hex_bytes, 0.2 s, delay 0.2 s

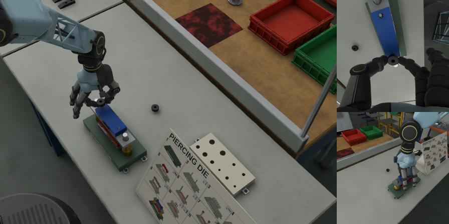R -234 1082 850, 0 100 0, -94 0 -33, 23, tips 0 -24 175, 30 95 176, 0 23 178, -30 95 176. Base. Camera 2118, 0 80 59, 100 0 0

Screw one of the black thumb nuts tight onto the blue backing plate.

7FD7FD832800800800F12800800800800800800800800800800800800800800800
